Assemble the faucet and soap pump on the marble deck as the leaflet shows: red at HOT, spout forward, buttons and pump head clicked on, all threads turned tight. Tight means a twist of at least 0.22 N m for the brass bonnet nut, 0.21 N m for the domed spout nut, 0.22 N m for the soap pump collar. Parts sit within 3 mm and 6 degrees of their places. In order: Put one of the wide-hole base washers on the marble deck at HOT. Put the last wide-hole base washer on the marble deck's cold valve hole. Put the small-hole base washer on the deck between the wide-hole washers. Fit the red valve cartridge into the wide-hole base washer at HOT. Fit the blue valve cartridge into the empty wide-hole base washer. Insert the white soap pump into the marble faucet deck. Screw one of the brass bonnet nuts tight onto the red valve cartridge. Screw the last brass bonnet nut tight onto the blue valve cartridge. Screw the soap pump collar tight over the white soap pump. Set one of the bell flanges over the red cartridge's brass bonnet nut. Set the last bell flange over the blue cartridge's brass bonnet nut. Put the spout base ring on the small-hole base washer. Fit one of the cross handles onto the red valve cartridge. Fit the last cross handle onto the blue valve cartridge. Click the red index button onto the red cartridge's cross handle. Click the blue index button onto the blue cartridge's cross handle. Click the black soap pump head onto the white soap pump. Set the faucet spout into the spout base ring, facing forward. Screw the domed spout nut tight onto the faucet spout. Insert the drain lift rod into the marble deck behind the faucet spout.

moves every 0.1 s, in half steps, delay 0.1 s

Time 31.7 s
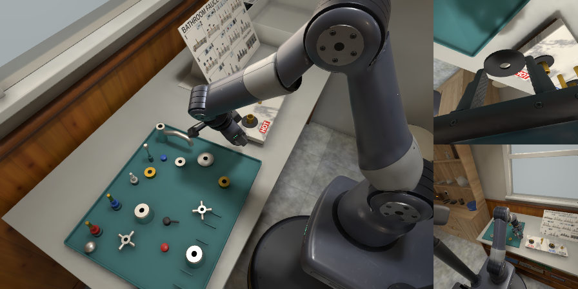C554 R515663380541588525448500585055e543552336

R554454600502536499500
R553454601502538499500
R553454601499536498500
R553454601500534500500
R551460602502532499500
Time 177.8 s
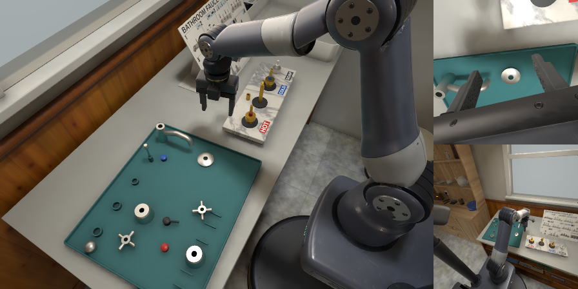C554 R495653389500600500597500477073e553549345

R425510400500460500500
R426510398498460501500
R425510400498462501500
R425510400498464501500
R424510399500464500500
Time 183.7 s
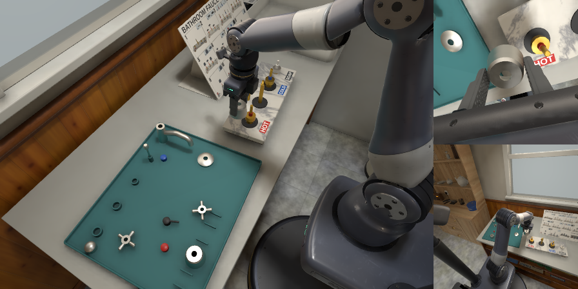C554 R516649395499600499554501584050e565543342

R538554540
R517562520
R506548506
R503526501
R500508500
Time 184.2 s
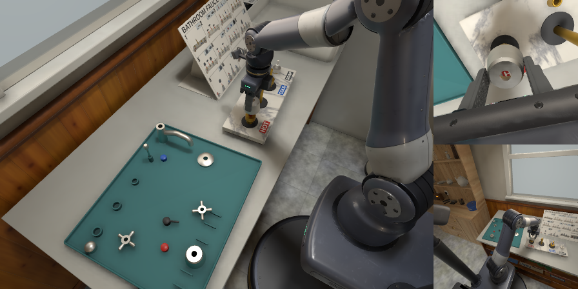C554 R526659405499600500550501586050e565547350

hold
hold
R502498499
hold
hold
R501500497
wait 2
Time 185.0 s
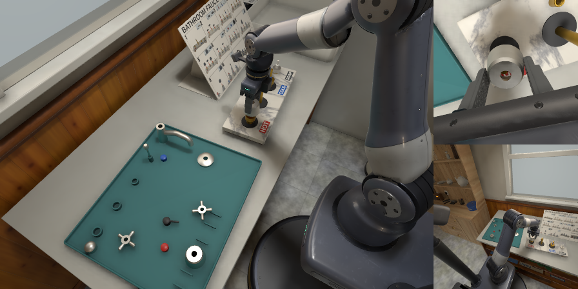C554 R526661405499600500550500586050e564547351

R500498500
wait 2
R501502497501498497500
R501506497
R499508498
R501510497
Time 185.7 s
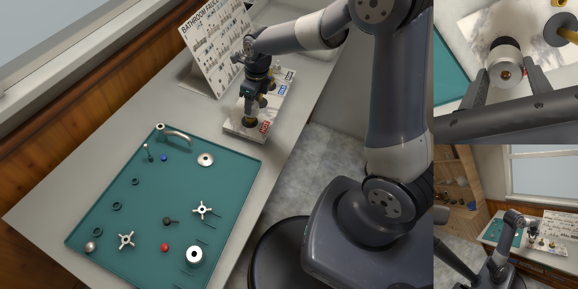C554 R525662404501600500550499587050e564548351

R502510499
R502510499
R500510500
R500508500
R502508499
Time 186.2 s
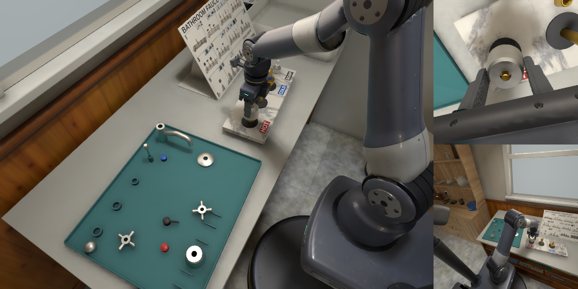C554 R525665404501600500550500587050e562549353

R502510499
R502510499
R502510499
R502510499
R500508500
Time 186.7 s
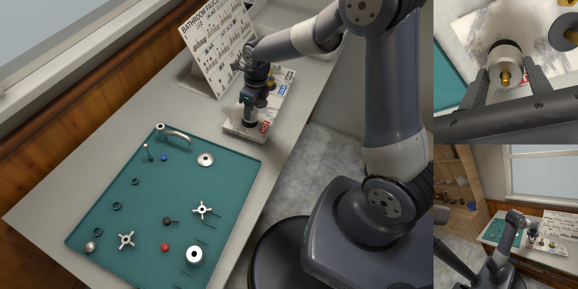C554 R525669404501600500550500587050e561550354

R500508500
R500508500
R502510499
R502510499
R502510499
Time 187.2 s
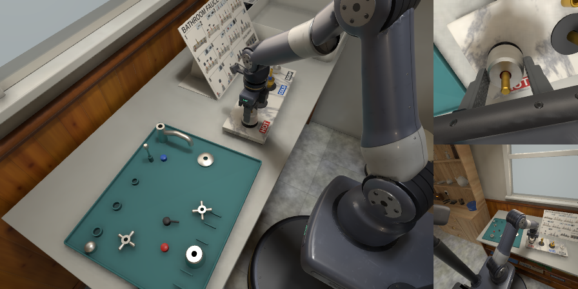C554 R525672404501600500550500587050e560551355

R502508499
R502508499
R500508500
hold
R502504499
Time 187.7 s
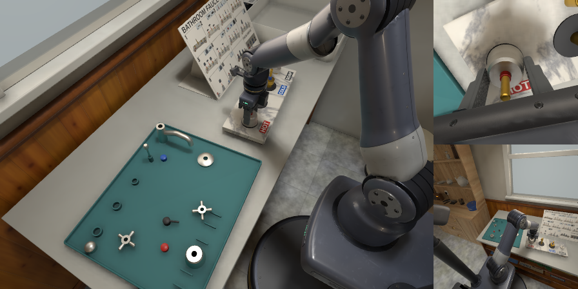C554 R525674404500600500550500587050e560552357

hold
hold
R500498500
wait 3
R502500499500500500514
hold
